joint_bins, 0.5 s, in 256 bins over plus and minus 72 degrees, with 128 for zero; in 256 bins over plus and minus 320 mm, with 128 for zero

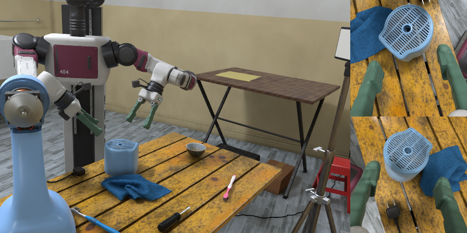R joints 56 -7 60 -131 101 -70, 469 118 176, -17 69 -71, 97 24 0, 78. L joints 8 70 115 -93 72 -21, 392 265 172, 38 -42 -82, -74 -67 0, 78. Torso joints 554. Camera 1526 240 568, -94 13 -31, 12 99 7

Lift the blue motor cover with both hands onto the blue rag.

126 128 128 127 127 127 200 127 126 128 126 128 127 200 110
